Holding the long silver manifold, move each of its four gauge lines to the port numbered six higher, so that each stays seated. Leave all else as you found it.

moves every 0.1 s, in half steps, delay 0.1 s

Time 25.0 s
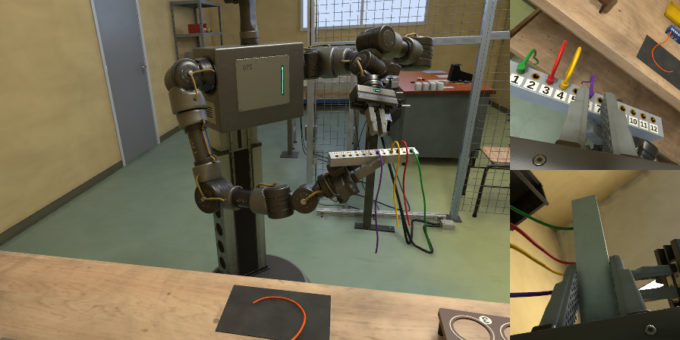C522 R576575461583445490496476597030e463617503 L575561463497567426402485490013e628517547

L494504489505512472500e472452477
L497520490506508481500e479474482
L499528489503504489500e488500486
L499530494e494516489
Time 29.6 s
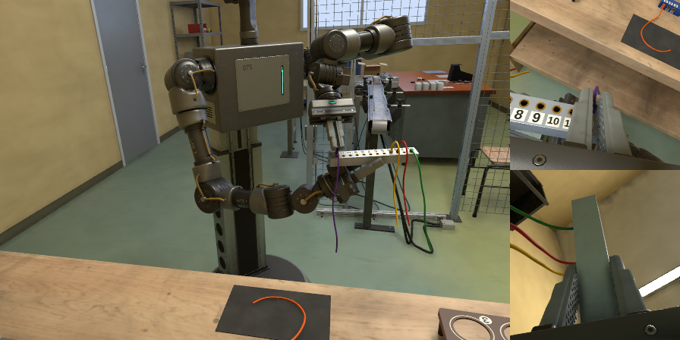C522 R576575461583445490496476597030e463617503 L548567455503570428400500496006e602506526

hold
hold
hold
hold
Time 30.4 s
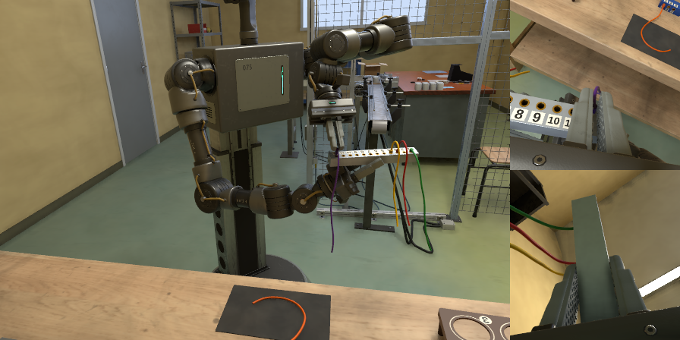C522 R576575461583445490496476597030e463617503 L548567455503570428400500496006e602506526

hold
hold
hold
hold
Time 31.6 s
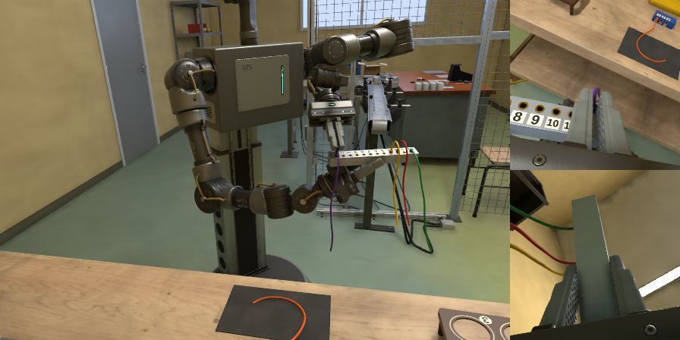C522 R576575461583445490496476597030e463617503 L548566454503558419400499496006e604509527

L499500503484500500500
hold
hold
hold
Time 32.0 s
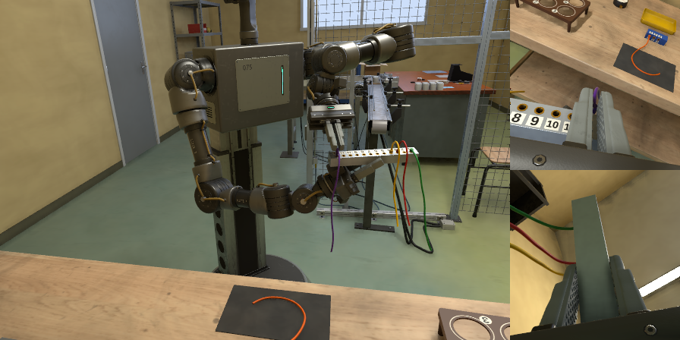C522 R576575461583445490496476597030e463617503 L548566455503552415400499496006e605511527

L501500502
hold
L501502502
L499504503499498498500
L499506503
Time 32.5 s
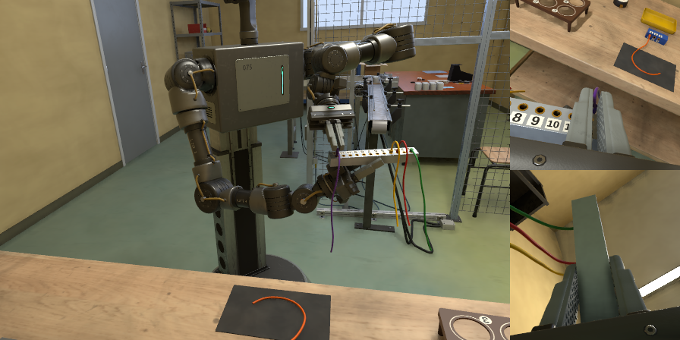C522 R576575461583445490496476597030e463617503 L548566455503552415400499496006e605511527

L499508503499500498500
L499512503
L500514504501502497500
hold
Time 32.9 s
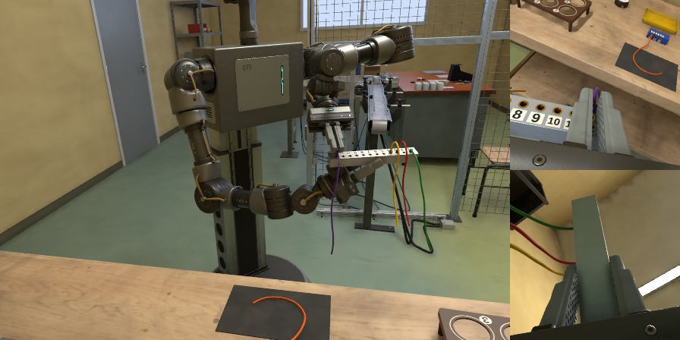C522 R576575461583445490496475597030e463617503 L548568455504551414400500496006e604512526

L499506503
hold
hold
L500512504501500497500
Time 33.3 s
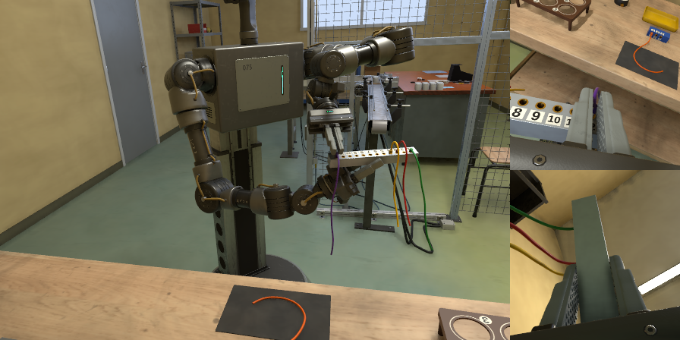C522 R576575461582444489496475597030e464617503 L548569455503551414400501496006e604513526

L499520507
L499524507
L499526507504500498500
L502528508
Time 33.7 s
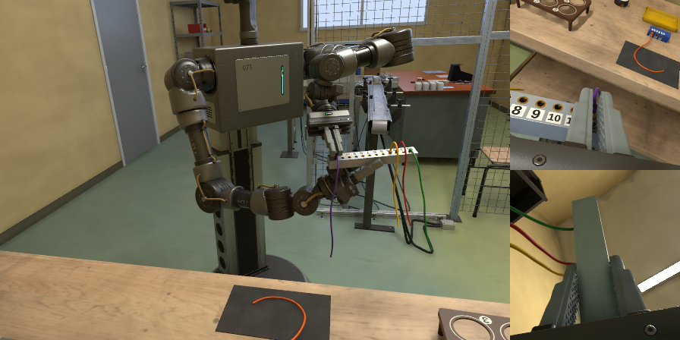C522 R576576461581443489496475597030e464617504 L548570456504550414400502496006e604514526

L501528506504500495500
L501524506505500497500
hold
L502506504505500502500
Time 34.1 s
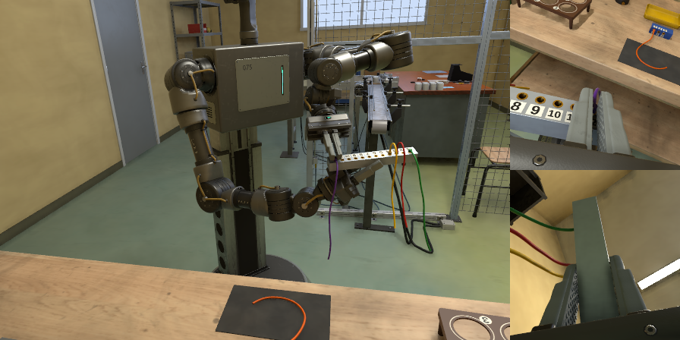C522 R576576461581442488496475597030e464617505 L548573456505550413400504497006e603516525

L504496500
L504488498505498504500
L503484496503498505500
L503484496501498506500
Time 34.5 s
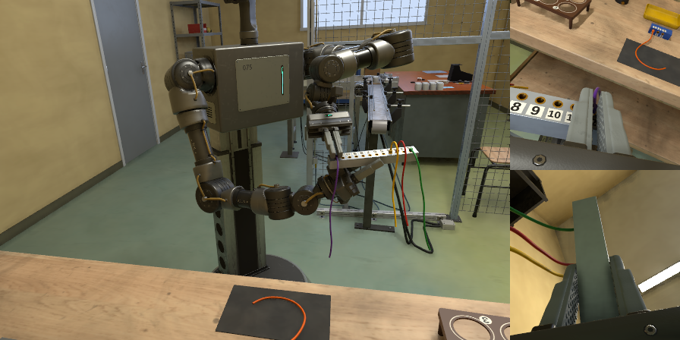C522 R576575461582444489496475597030e464617504 L548571456504551414400502497006e604515526

R501498502499500503500 L503486496
hold
R499500503
L499496498498500501500
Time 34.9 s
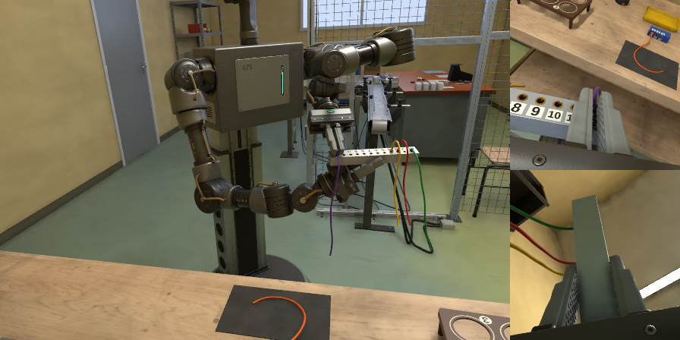C522 R576574461584446490496476597030e463616503 L549569455503552415400499496006e605514527

hold
L500496500
hold
hold
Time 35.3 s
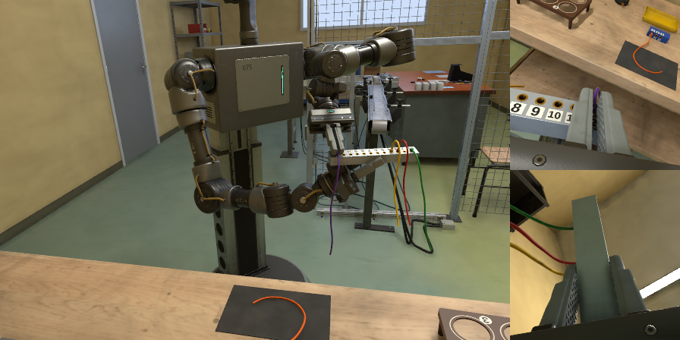C522 R576574461584446490496476597030e463616502 L549569455503552415400499496006e605514527

hold
L498500501500500500500
hold
L500498500
hold
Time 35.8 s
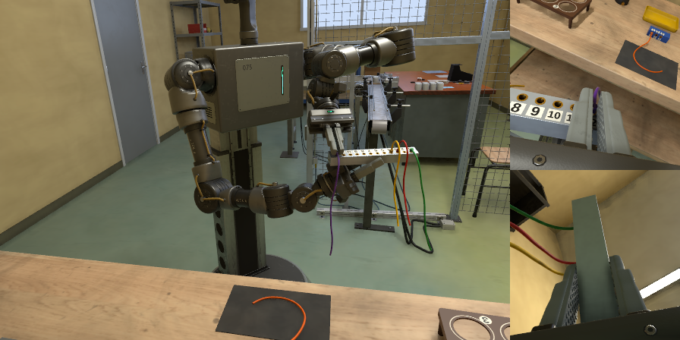C522 R576575461584446490496476597030e463616503 L549569455503552415400499496006e605514527

L500496500500500500510
L500498500500500500507
hold
hold
L499500503
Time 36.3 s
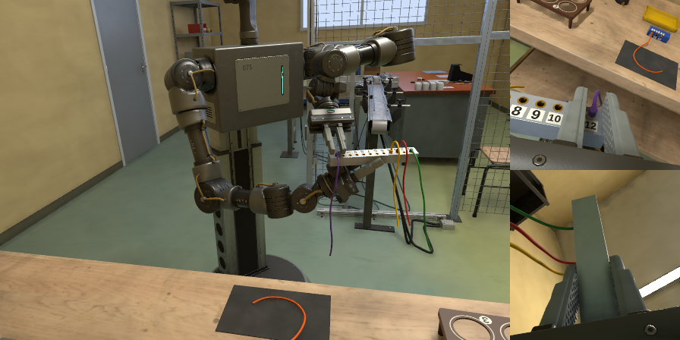C522 R576575461583446489496476597030e463617503 L549569455503552415400499496013e605514527

L499494507
L499486514497498499500
L504480520499494498500e480458497
L512480526501490497500e464430497
